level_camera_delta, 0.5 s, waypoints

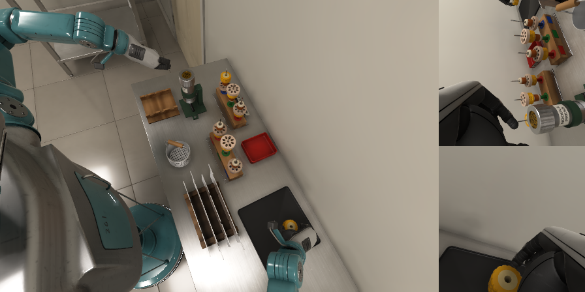R 268 731 48, -5 93 37, 99 0 15, 25, tips 15 19 124, 15 73 125, 7 43 67. L -164 551 551, 32 74 59, -88 1 47, 14, tips 15 -26 125, 16 -67 126, 6 -44 74. Base. Camera 822, 4 91 41, 100 -5 0

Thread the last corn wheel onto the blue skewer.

R437430575500500500485t500506499i501494499m500501498 L500499500500500500501t500500500i500500500m500500500 B500500500
